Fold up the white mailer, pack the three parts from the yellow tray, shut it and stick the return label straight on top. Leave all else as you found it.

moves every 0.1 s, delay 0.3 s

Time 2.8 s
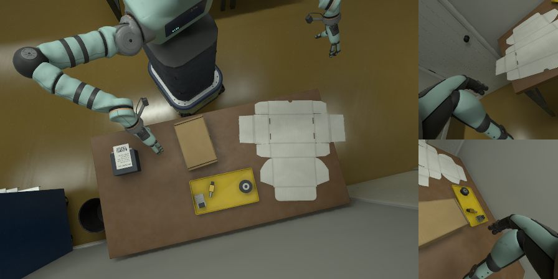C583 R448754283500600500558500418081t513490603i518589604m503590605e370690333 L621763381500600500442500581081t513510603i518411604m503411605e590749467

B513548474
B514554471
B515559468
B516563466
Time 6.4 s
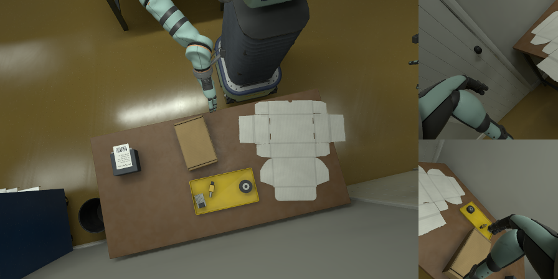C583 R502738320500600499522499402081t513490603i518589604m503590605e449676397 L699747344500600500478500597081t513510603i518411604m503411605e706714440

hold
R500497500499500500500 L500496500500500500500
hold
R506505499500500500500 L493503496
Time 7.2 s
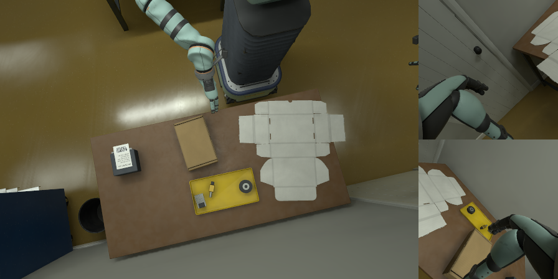C583 R504739319500600500522501402081t513490603i518589604m503590605e446678393 L698748343500600500478500598081t513510603i518411604m503411605e705708439

R533533486501503500500 L467526471501503500500
R531533487500503500500 L468526473501503501500
R530534486500503500500 L468527473501503501500
R528536486501503500500 L469529472501503500500
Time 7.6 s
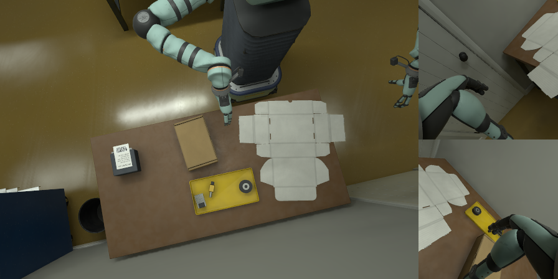C583 R518755310500600503517503402081t513490603i518589604m503590605e449709374 L683760327500600503483497598081t513510603i518411604m503411605e701722422

R526537487502503500500 L471530472501503500500
R523537487501503500500 L473531474501503501500
R520536489501503500500 L475531478501504501500
R518535492501504499500 L478530481501504500500
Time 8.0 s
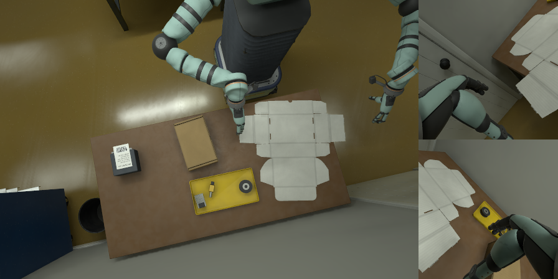C583 R532771304500600506513506401081t513490603i518589604m503590605e462726363 L669774315499600506487494599081t513510603i518411604m503411605e692732407

R517534493501504499500 L480531483501503500500
R515533493501503500500 L482530484501503500500
R512532493501503500500 L485530485501503501500
R509528495501503500500 L488527488501503501500
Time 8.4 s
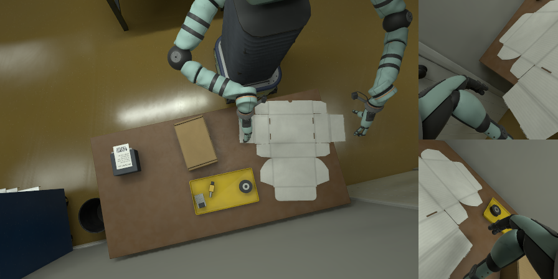C583 R541787299501600508507508401081t513490603i518589604m503590605e474738358 L658788305499600509493491599081t513510603i518411604m503411605e680739396

R505521497501503500500 L492520493500502500500
R502512499 L496512497500502500500
R501504501 L499504500
hold
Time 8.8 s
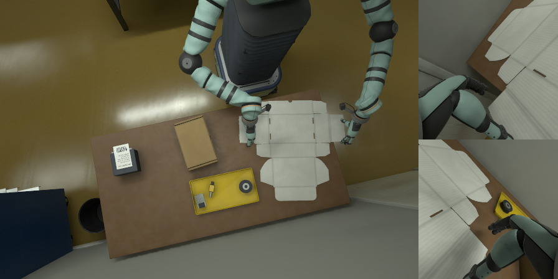C583 R546801296501599511503511401081t513490603i518589604m503590605e483745357 L651801298499599512498488599081t513510603i518411604m503411605e669743388

hold
hold
hold
hold
R499497501 L500497502
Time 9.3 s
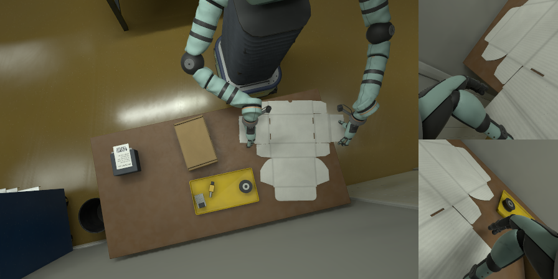C583 R547804296501599511502511401081t513490603i518589604m503590605e485747358 L651804297499599512499488599081t513510603i518411604m503411605e666744387

hold
R500497502 L500497502
hold
hold
R500506501 L500505501
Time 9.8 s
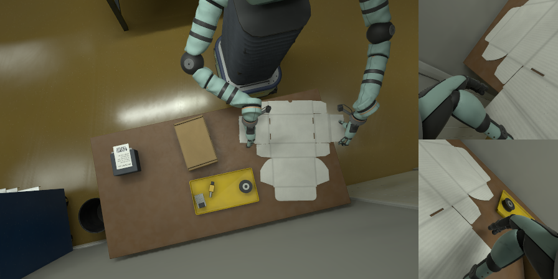C583 R546803296501599511502511401081t513490603i518589604m503590605e485747358 L651803298499599512499488599081t513510603i518411604m503411605e667744387

R500512501e505502500 L500512501
R500512501 L500513502
R500510502 L500511502
R500508503 L500508503
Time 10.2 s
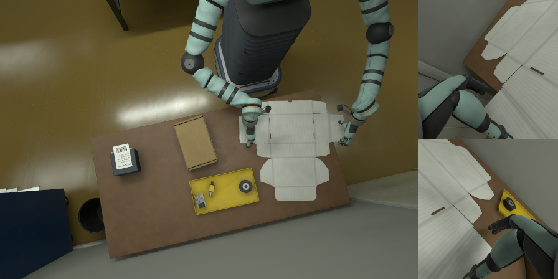C583 R546805296501599511501511401081t513490603i518589604m503590605e485747358 L651805298499599512499488599081t513510603i518411604m503411605e666744387

R500504503 L500505504
R500501504 L499503505
R500499506 L499500507
R499499508 L500498510500499500500
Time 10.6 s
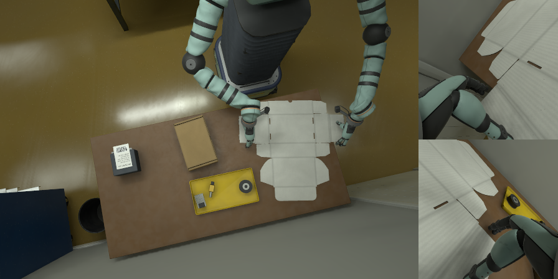C583 R546810296501599511502511401081t513490603i518589604m503590605e486749358 L651810298499599512499488599081t513510603i518411604m503411605e664746387

R499499510500499500500 L499498513500498500500
R498499512500498500500 L497498520500498500500
R497499514501497500500m500498500 L496498526500497500500
R496499515501496500500 L495498529500496500500
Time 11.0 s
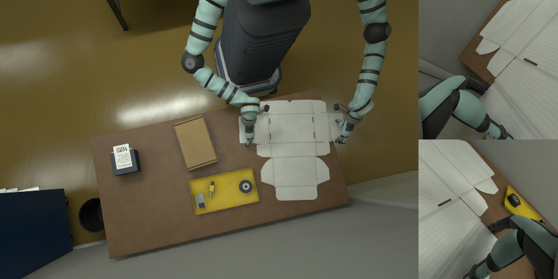C583 R546810299501599511502511401081t513490603i518589604m503591605e485749360 L651811301499599512498488599081t513510603i518411604m503411605e666747389

R495499517500495500500m500498501 L495498532500496500500
R495499521500495500500 L493499540500495500500
R494499524501494500500 L492499546500494501500
R495499524501494500500 L493498545500494501500
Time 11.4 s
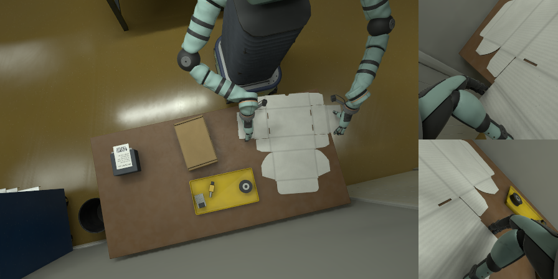C583 R545810305500599511507511401081t513490603i518589604m503590605e481750362 L649811313499599511493489599081t513510603i518411604m503411605e672751398

R495499521500495500500 L493498540501495500500
R496500517500496500500m500498500 L493499533501496500500
R497499514501496500500e493496502 L494500527501496500500e506502517
R498499512501497500500 L496500523501497500500
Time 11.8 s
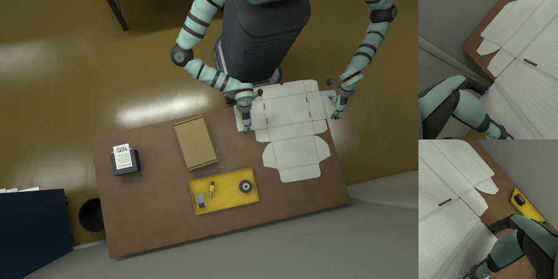C583 R543810314499599510516510402081t513490603i518589604m503590606e475749366 L646811331497599510484489598081t513510603i518411604m503410605e679756413

R499499510501498500500 L497499518501498500500
R499499506m501500500 L498498510
Rm500499500 L499499504
Rm500499500
